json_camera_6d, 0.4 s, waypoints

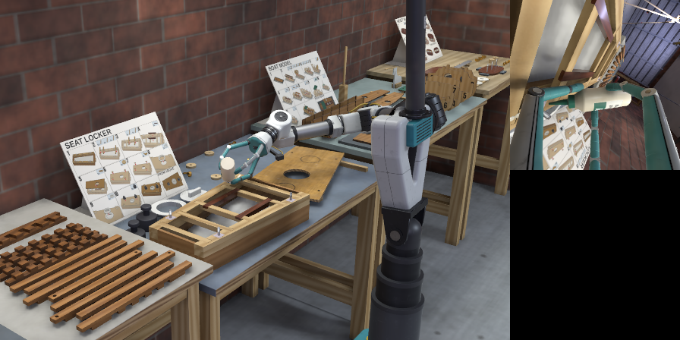R -77 12 2157, -56 59 -58, -21 -78 -59, 54, tips 0 -33 198, 27 16 198, -32 18 199. Base. Camera 971, 1 -93 -37
{"arm": {"position": [-0.077, 0.012, 2.157], "rotation": [0.799, 0.214, -0.562, -0.209, -0.777, -0.594], "gripper": 0.054, "thumb": [0.000, -0.033, 0.198], "index": [0.027, 0.016, 0.198], "middle": [-0.032, 0.018, 0.199]}, "base": [0.000, 0.000, 0.000]}

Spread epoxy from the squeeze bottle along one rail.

{"arm": {"position": [-0.097, 0.022, 2.136], "rotation": [0.798, 0.213, -0.563, -0.211, -0.777, -0.593], "gripper": 0.039, "thumb": [0.000, -0.027, 0.197], "index": [0.021, 0.017, 0.197], "middle": [-0.019, 0.009, 0.196]}, "base": [0.000, 0.000, 0.000]}
